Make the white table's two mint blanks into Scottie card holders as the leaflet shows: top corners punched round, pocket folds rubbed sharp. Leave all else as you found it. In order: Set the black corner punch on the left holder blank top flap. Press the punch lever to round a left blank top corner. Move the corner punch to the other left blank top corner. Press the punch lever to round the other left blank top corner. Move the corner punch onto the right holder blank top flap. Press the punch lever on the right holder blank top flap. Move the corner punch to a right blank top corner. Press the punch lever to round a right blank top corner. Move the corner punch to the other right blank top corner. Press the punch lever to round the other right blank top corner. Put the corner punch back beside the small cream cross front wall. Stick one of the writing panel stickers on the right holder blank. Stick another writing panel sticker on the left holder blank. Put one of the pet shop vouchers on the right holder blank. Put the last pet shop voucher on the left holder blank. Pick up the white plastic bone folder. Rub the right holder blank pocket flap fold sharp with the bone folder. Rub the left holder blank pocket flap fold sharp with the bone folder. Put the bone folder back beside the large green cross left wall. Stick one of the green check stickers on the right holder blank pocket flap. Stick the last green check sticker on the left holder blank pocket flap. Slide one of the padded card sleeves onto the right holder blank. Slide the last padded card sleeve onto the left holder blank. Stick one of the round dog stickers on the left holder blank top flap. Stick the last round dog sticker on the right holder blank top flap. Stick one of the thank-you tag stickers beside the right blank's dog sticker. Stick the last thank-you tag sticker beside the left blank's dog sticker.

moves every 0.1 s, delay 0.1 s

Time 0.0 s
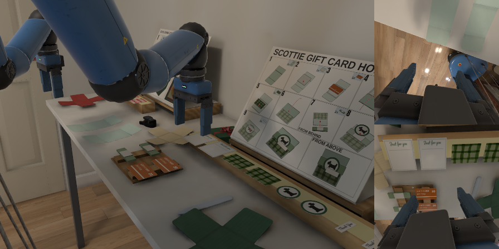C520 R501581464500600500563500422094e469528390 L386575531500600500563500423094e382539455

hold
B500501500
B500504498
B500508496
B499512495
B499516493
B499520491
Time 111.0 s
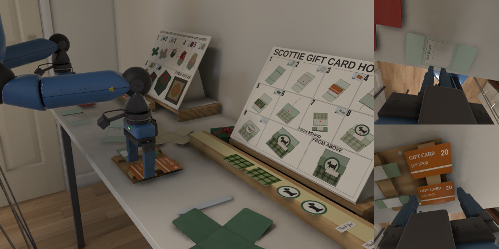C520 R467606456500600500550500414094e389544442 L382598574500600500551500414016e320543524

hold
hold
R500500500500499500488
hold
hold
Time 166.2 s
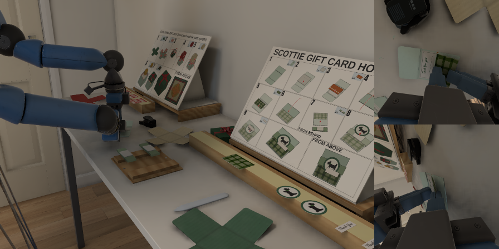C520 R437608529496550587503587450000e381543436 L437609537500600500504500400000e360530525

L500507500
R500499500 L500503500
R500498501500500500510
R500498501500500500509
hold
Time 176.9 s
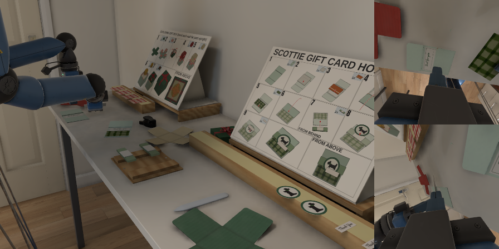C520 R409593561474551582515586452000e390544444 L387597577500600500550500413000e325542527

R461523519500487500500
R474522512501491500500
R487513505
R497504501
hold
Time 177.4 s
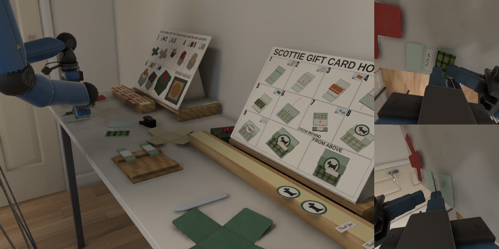C520 R391603571457550576525587457000e393543456 L387597577500600500550500413000e325543527

hold
R500503500 L500506500
R500507500499499500500 L500512500
R499510499 L500519500
R500510499 L500523499
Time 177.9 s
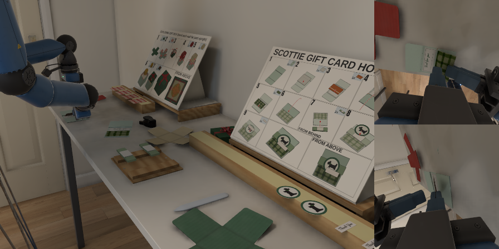C520 R391604570457550575525587457000e394543457 L387599577500600500550500413000e325543527

R500508500 L500522499
R500504500 L500519500
R499502499 L500513500
L500507500
R499499500
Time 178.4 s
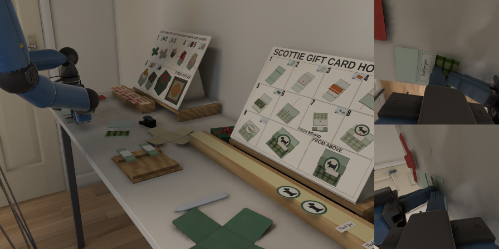C520 R391608570457550575525586456000e394542459 L387611577500600500550500413000e325542528

R499498501500500500510
R500498501500500500509
R500499500
hold
hold
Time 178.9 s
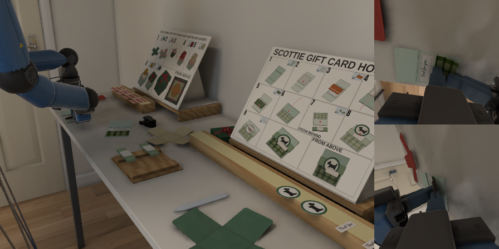C520 R391608571457550575525586456001e394542459 L387611577500600500550500413000e325542528

R500500500
hold
R501499498
R503497494
R507495488
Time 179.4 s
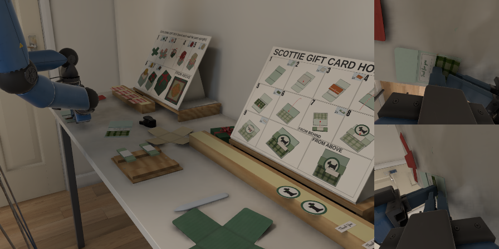C520 R391608570457550575525586456009e394542458 L387611577500600500550500413000e325542528

R511493483
R511492482 L500497499
R509491486 L502493496
R504495492 L506494490
R501499497 L508499485
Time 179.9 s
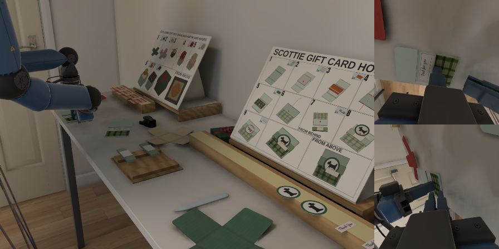C520 R395604562457550575525586456009e392543450 L388610576500600500550500413000e325543527

L506504489
L502507496
L500506500
L500501501
L501498501
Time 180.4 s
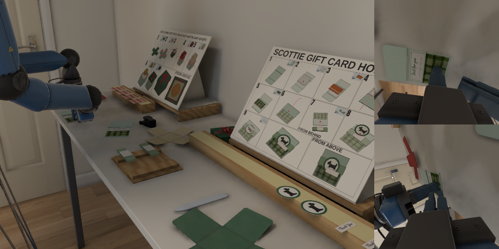C520 R396604561457550575525586456009e392543449 L390611572500600500550500413000e325543527

L503494503
L509494508
L514498512
L510503508
L504507503
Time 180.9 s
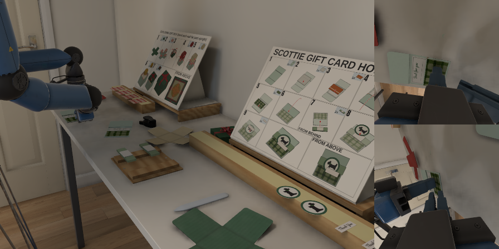C520 R396604561457550575525586456009e392544449 L393610574500600500550500413000e329542529

L500506500
L499501499
L497497498
L493494496
L480495489
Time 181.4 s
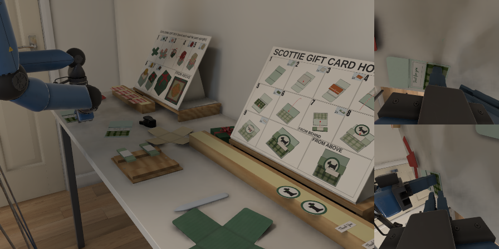C520 R396604561457550575525586456009e392544449 L394611575500600500550500413000e329541530

L469499482
L477504486
L491507495
L499505500
hold
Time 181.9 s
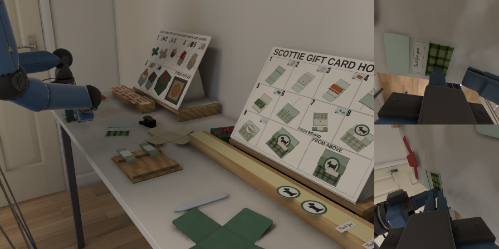C520 R396603561457550575525586457009e392544449 L384611570500600500550500413000e320543523

hold
hold
L500502500
R501495499 L500501500
R504481495 L500498500
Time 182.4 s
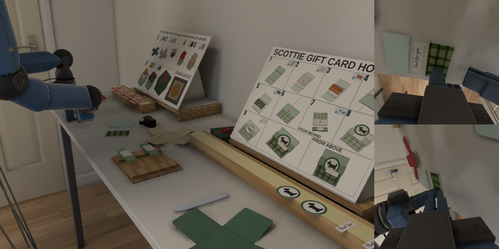C520 R396604561457550575525586456009e392544449 L385611570500600500550500413000e320543523

R506471492 L499492501
R504480494 L498479503
R501493498 L496471504
L495473505
L496480505
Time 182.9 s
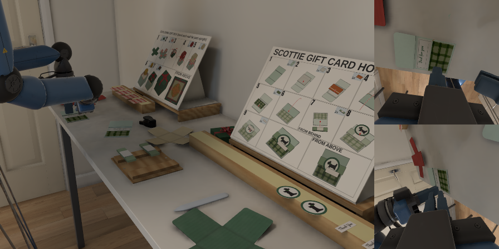C520 R398595559457550575525586456009e390544445 L384603571500600500550500413000e320543523

L499489503
hold
hold
hold
B499499499
